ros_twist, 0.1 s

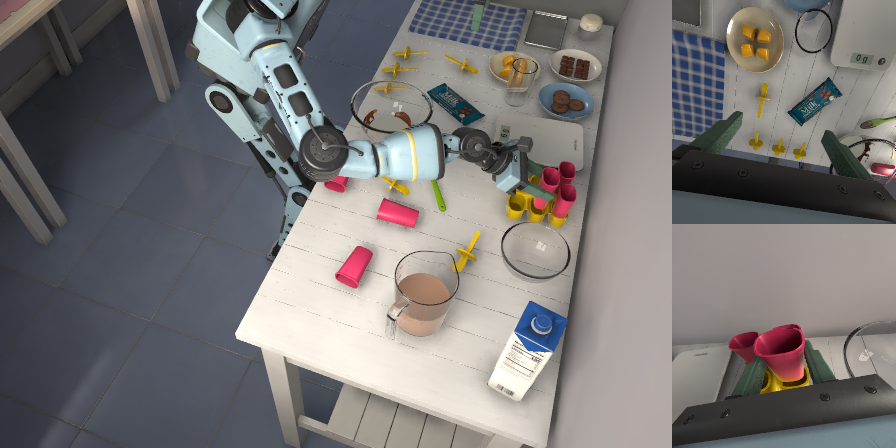R 734 -254 102, 87 18 -47, 20 -98 -1, 49. L 475 151 226, 0 0 -100, 0 -100 0, 110. Base. Camera 614 -1196 1057, -23 56 -79, 93 36 -1

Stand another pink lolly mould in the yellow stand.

right_twist: {linear: {x: -0.002, y: 0.001, z: -0.063}, angular: {x: 0.00, y: 0.00, z: 0.00}}
right_gripper: {position: 0.046}
left_twist: {linear: {x: 0.000, y: 0.000, z: 0.000}, angular: {x: 0.00, y: 0.00, z: 0.00}}
left_gripper: {position: 0.110}
cmd_vel: {linear: {x: 0.000, y: 0.000}, angular: {z: 0.00}}
